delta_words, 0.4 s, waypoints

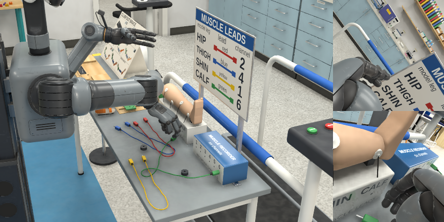R 22 895 1563, 17 98 11, 78 -6 -63, 29, tips 17 24 124, 26 69 125, 6 69 125, -13 40 66. L -90 551 1720, 77 2 -63, -62 -21 -76, 96, tips 17 13 122, 29 -106 123, 6 -107 125, -18 -107 121. Base. Camera 941, 0 46 89, 100 0 0

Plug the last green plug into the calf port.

R right 8 down 23 away 10 tipnear 1 ccw 3 tipleft 1 close 18t501517496i499491498m500492498r500501499 L right 0 B500500500
